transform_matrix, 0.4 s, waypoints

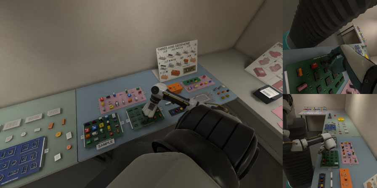R 270 -311 53, 16 10 -98, -39 92 3, 7, tips 15 35 124, 24 57 125, 6 57 125, -10 43 56, -22 42 51. Base. Head -41 52. Camera 46 -56 737, 47 -41 -78, -66 -75 0
matrix: -0.907 -0.389 0.160 0.270 -0.377 0.921 0.101 -0.311 -0.187 0.031 -0.982 0.053; gripper: 0.007; thumb: 0.015 0.035 0.124; index: 0.024 0.057 0.125; middle: 0.006 0.057 0.125; ring: -0.010 0.043 0.056; little: -0.022 0.042 0.051
base: 0.000 0.000 0.000
head: -0.720 0.900

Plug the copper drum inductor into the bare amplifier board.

matrix: -0.894 -0.423 0.145 0.263 -0.411 0.906 0.105 -0.312 -0.175 0.034 -0.984 0.047; gripper: 0.000; thumb: 0.016 0.045 0.121; index: 0.023 0.053 0.124; middle: 0.006 0.052 0.123; ring: -0.011 0.042 0.056; little: -0.021 0.041 0.051
